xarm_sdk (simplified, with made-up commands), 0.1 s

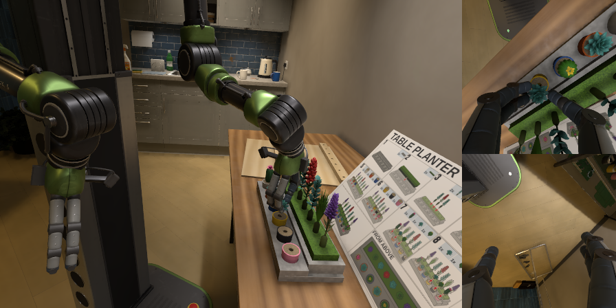R 137 -267 119, 7 -35 -93, 89 -40 22, 126, tips 0 -75 146, 12 74 147, -12 74 147. L 439 101 95, -1 -4 -100, 28 96 -4, 26, tips 0 22 144, 12 -19 146, -12 -21 146. Base. Camera 542 -451 453, -38 83 -40, 89 44 6
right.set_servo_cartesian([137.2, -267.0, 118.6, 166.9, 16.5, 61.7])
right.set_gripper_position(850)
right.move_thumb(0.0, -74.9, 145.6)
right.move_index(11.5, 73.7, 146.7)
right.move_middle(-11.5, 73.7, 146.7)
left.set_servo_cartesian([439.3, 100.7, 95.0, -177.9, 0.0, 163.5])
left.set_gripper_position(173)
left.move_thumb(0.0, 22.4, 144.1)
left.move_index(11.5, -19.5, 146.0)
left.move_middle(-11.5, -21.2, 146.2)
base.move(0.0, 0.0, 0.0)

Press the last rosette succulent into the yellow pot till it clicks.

right.move_index(11.5, 73.6, 146.8)
right.move_middle(-11.5, 73.6, 146.8)
left.set_servo_cartesian([438.5, 100.9, 88.6, -177.9, 0.0, 163.5])
left.set_gripper_position(73)
left.move_thumb(0.0, 2.7, 136.4)
left.move_index(11.5, -3.5, 140.0)
left.move_middle(-11.5, -1.2, 138.2)
base.move(0.1, -0.1, 0.0)
